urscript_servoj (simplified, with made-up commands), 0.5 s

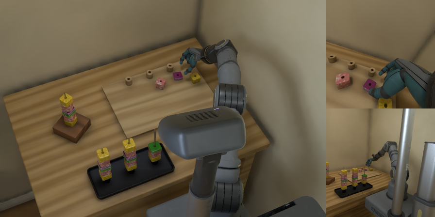R joints 30 47 0 68 53 48 -42, 623 -162 71, 7 50 -86, 99 -15 0, 26, tips 13 12 104, 13 66 105, 6 36 62. Torso joints 455. Base. Camera -440 434 1368, 56 -27 -79, -41 -91 2
servoj([0.5175, 0.8188, 0.0049, 1.1955, 0.9189, 0.8324, -0.7277])
rq_move(172)
set_thumb([0.013, 0.012, 0.104])
set_index([0.013, 0.066, 0.105])
set_middle([0.006, 0.036, 0.062])
set_torso([0.455])
set_base([0.000, 0.000, 0.0000])

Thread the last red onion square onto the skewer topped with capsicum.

servoj([0.5086, 0.8332, 0.0016, 1.1815, 0.9182, 0.8104, -0.7161])
set_index([0.013, 0.067, 0.106])
